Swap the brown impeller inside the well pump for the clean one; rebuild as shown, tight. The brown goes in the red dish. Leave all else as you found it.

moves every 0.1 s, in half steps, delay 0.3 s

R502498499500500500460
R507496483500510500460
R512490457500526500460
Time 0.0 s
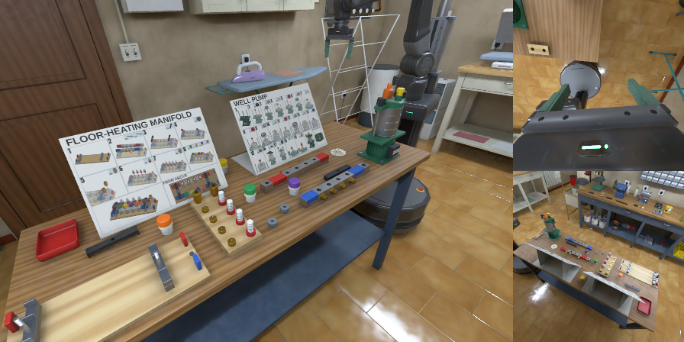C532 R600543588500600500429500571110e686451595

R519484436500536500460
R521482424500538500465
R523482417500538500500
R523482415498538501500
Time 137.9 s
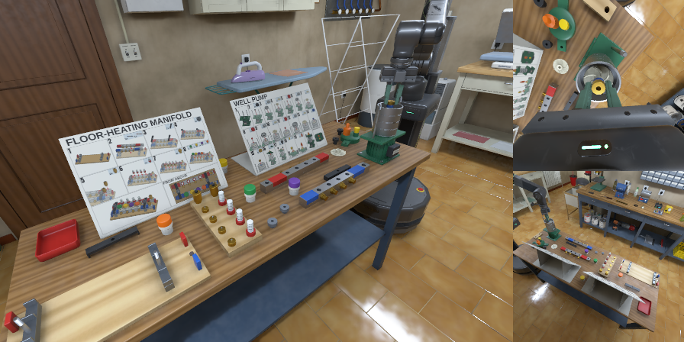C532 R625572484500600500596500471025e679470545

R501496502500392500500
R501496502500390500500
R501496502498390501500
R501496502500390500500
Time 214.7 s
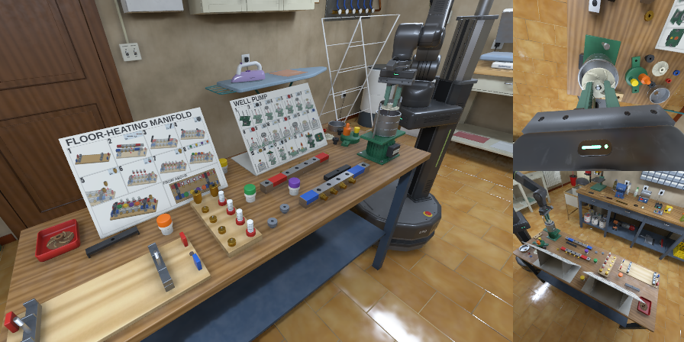C532 R625574484500600500424500565021e678458535

R499528504
R500534503
R500532503
R499528504
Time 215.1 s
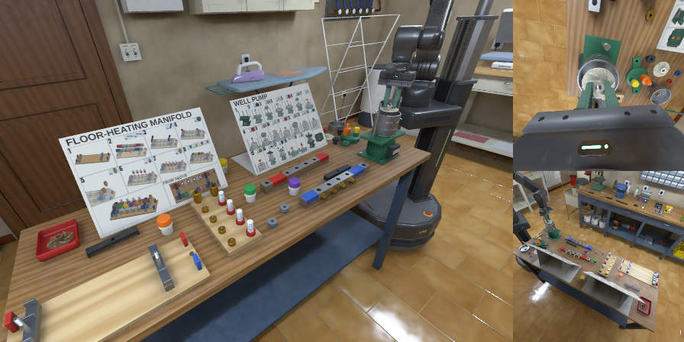C532 R625576484500600500424500565021e677459534

R499522504
R501512506
hold
hold
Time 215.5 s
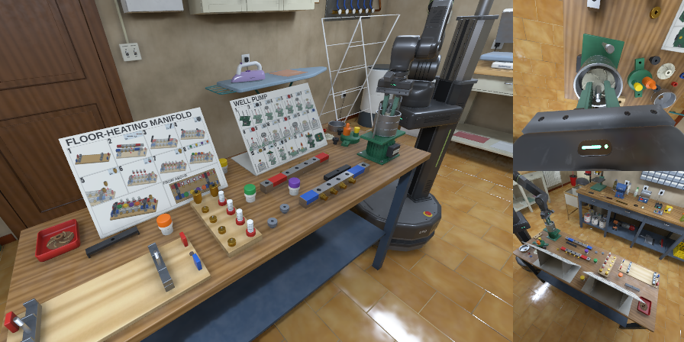C532 R625583484500600500424500565021e675461530

R499500504501500498514
hold
hold
hold
hold
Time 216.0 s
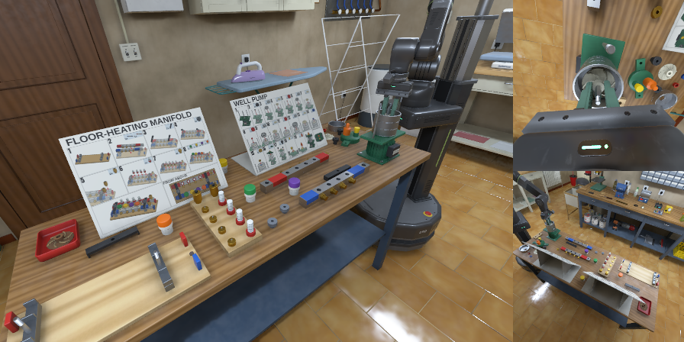C532 R625584484500600500424500565021e674461529

R502498501
R502482501
R502456501
R502434504
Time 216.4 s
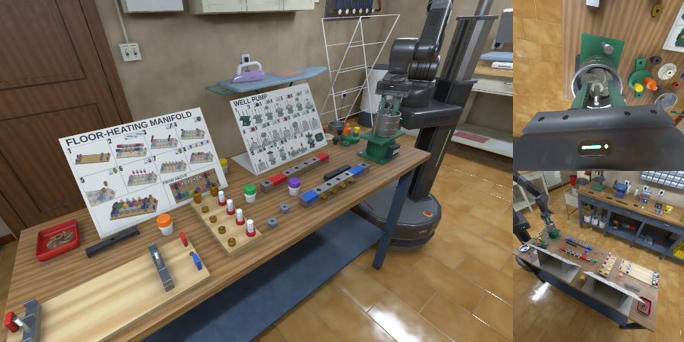C532 R624584484500600500424500565035e674462529

R502424504
R497430508500502500497
R492446517500504500500
R481468536500506500500
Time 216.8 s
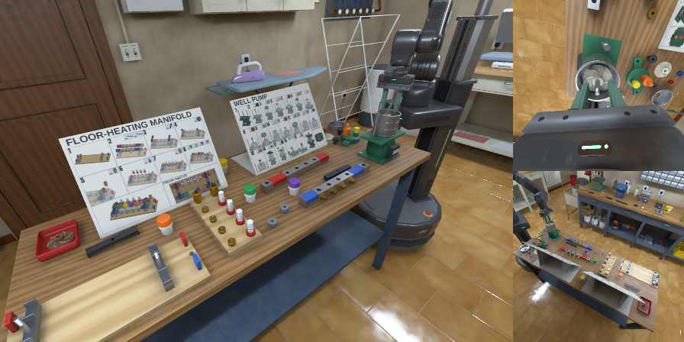C532 R625576484500600500424500565035e677459533

R467492560500506500500
R458514579500506500500
R453530590500506500500
R450544590502508501500
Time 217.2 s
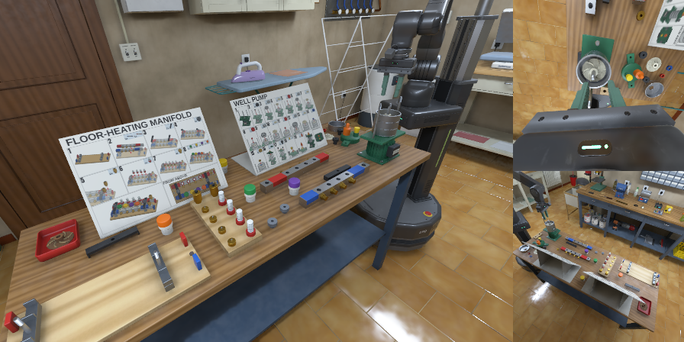C532 R622565488500600500426500567033e680456540

R452554587502508501500
R457562580499506502500
R459568577499506502500
R461572576502508501500
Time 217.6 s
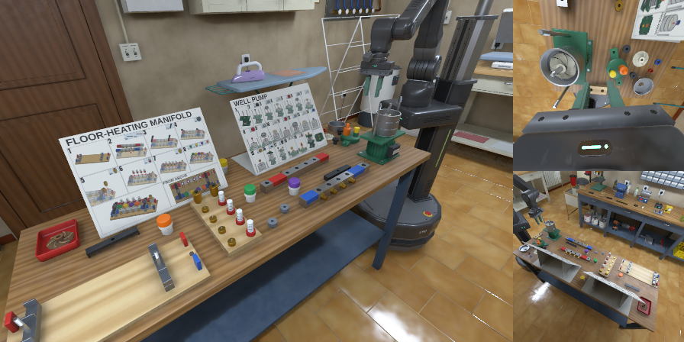C532 R612570506501600500429500571032e675456545

R459574574502508501500
R459574574502506501500
R462574574502506501500
R462572574500506500500
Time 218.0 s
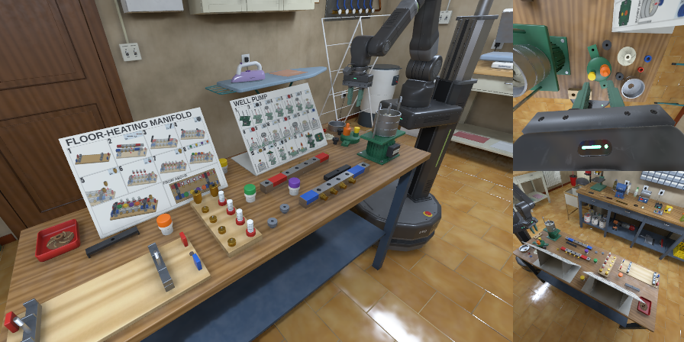C532 R603585523500600500433501574032e663460545

R460572573499506502500
R461570571500506503500
R465566566502508501500
R471554556502508501500
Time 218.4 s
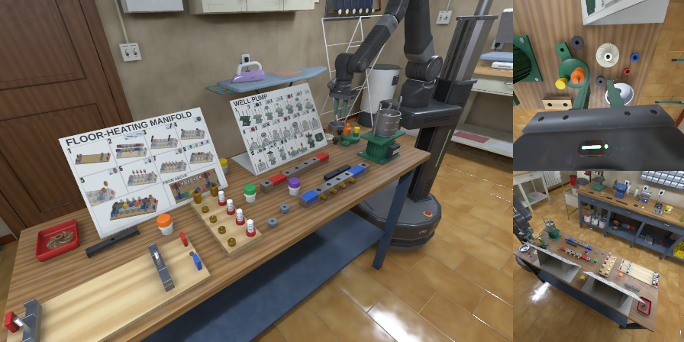C532 R595600537501600500436500577032e647468546

R479540542502506501500
R488524526500504500500
hold
hold
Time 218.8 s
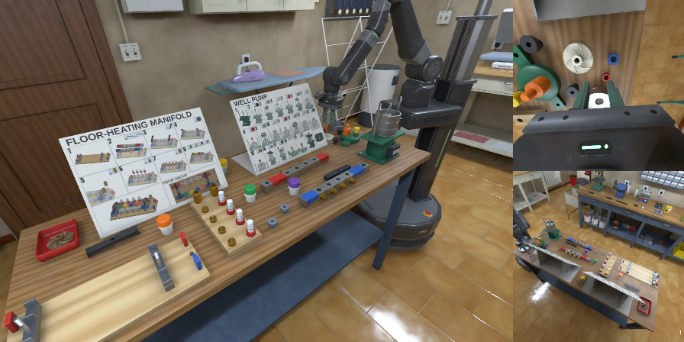C532 R586616553500600500441500581032e633477550

hold
hold
hold
hold
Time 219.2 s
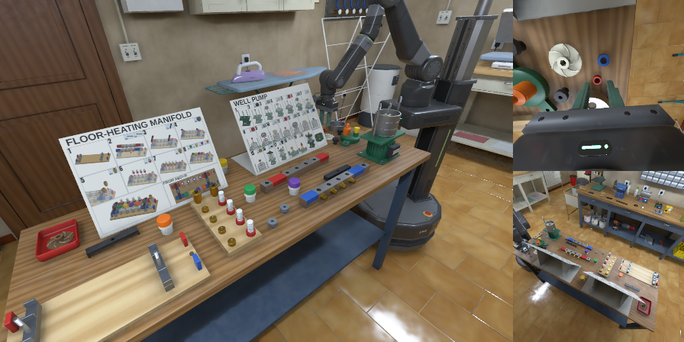C532 R584619556501600500443501582032e629480552

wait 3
R503498500
hold
R501500498
R501500498
hold
R502502501
R503516500
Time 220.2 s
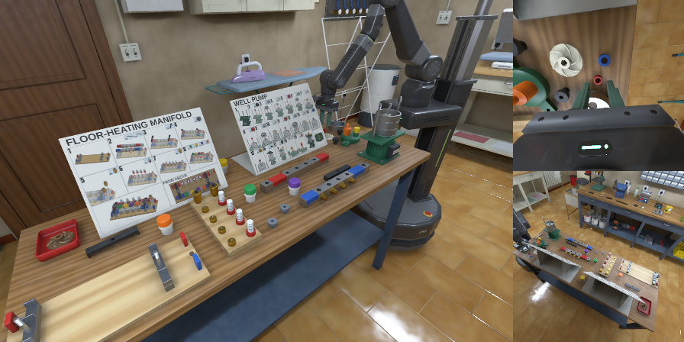C532 R584619555500600500443500582032e630480552

R504532498
R502534497
R501526498500502503500
R502514501
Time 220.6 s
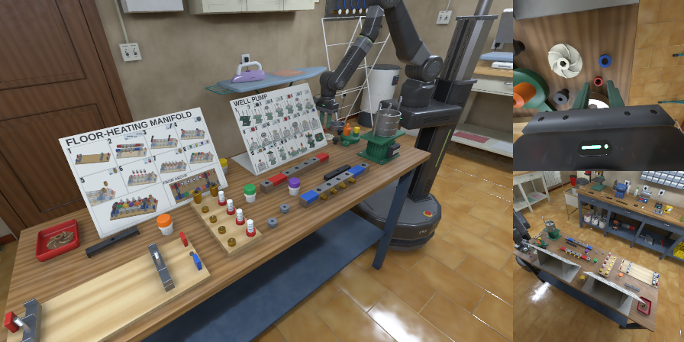C532 R585622555501600500443500582032e629481551

R503508502500500500500
hold
hold
R500498500500500500468
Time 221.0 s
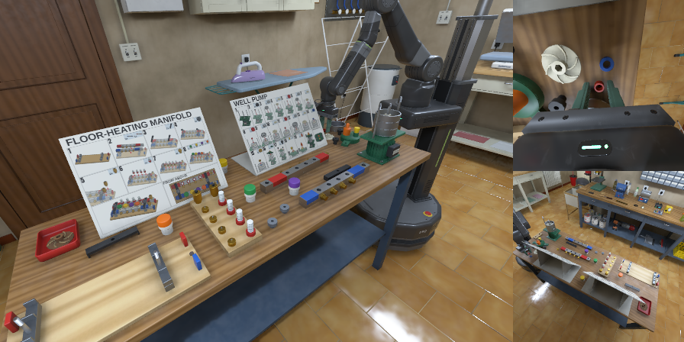C532 R585627555500600500443500582032e625485550

hold
hold
hold
hold
hold
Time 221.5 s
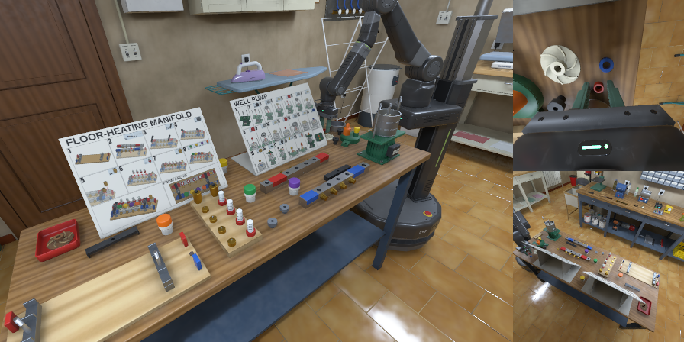C532 R584627555500600500443500582032e625485550

R503494500
R505472496
R508448489
R520434467
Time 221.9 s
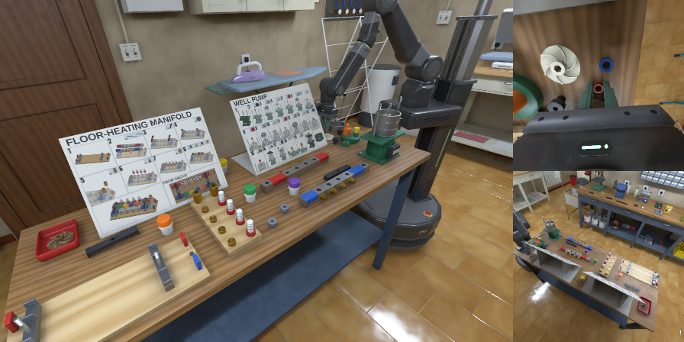C532 R584627555500600500443500582018e625485550

R533430447
R538428436
R539428432
R541428433
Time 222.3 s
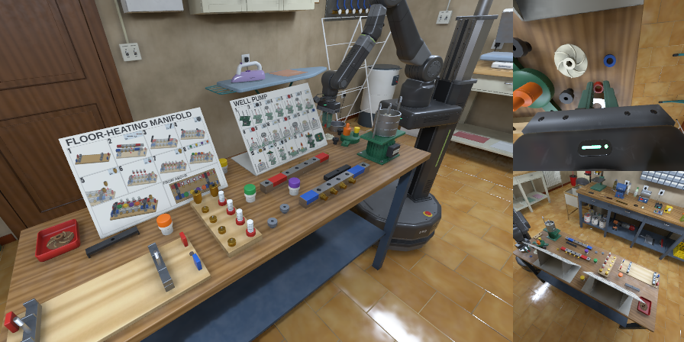C532 R586618552500600500443500582018e632478549

R541426433
R541426433
R541428433
R539428432
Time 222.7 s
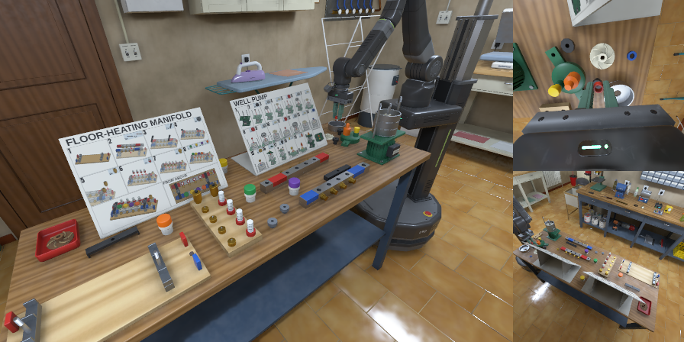C532 R595602537500600500443499582018e647468545

R539426432
R539428432
R542432431
R544438425
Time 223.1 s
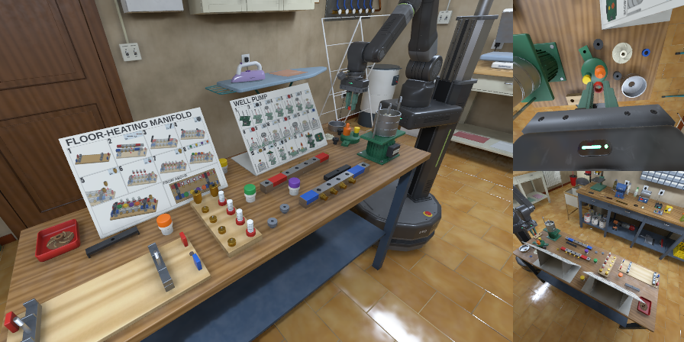C532 R603587522500600500443499582018e663460544

R547446420
R548458416
R547470418
R541484428
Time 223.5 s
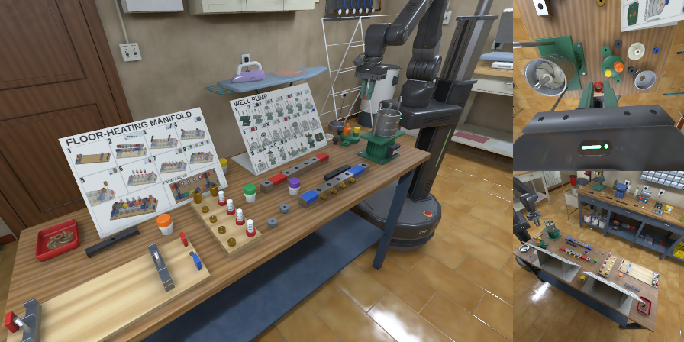C532 R612572506500600500443499582018e674456544

R535498444
R521514466
R511526486
R504520498
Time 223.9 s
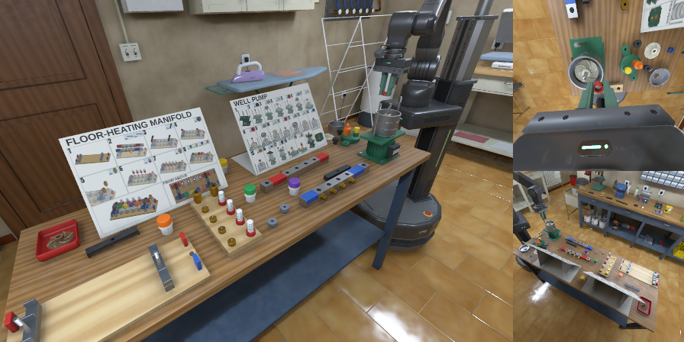C532 R621565491500600501443499582018e680456540

R502506501
hold
hold
hold
